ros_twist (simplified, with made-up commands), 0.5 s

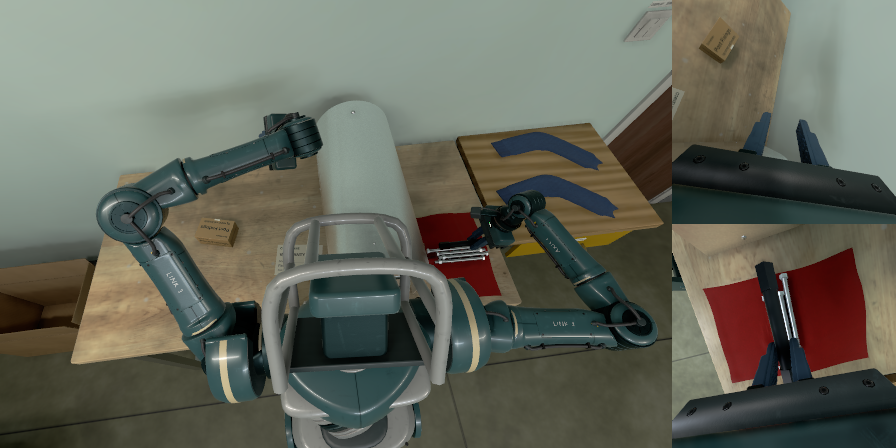R 299 -413 891, 1 25 -97, 100 -2 0, 17. L 481 140 1176, 58 46 -67, 76 -2 65, 37. Base. Camera -54 27 1728, 48 -5 -87, -11 -99 -1

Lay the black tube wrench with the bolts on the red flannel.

right_twist: {linear: {x: 0.000, y: 0.000, z: -0.081}, angular: {x: 0.00, y: 0.00, z: 0.00}}
right_gripper: {position: 0.000}
left_twist: {linear: {x: -0.001, y: 0.001, z: 0.000}, angular: {x: 0.00, y: 0.00, z: 0.00}}
left_gripper: {position: 0.037}
cmd_vel: {linear: {x: 0.000, y: 0.000}, angular: {z: 0.000}}
